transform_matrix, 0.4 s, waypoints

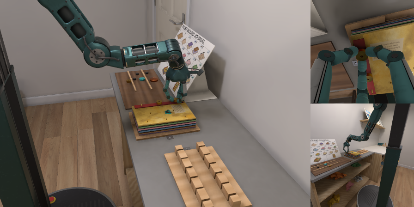R 551 23 76, -1 0 -100, -68 -73 1, 18, tips 0 -18 152, 14 8 151, -16 9 152. Base. Camera 211 -948 630, 21 84 -49, 97 -25 0
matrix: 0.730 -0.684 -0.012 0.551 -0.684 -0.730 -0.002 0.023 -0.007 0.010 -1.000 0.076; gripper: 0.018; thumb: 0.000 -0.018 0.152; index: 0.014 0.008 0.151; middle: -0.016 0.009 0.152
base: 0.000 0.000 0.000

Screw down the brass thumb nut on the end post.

matrix: 0.193 -0.981 -0.001 0.551 -0.981 -0.193 0.004 0.023 -0.004 0.000 -1.000 0.077; gripper: 0.022; thumb: 0.000 -0.021 0.153; index: 0.017 0.009 0.152; middle: -0.018 0.011 0.152
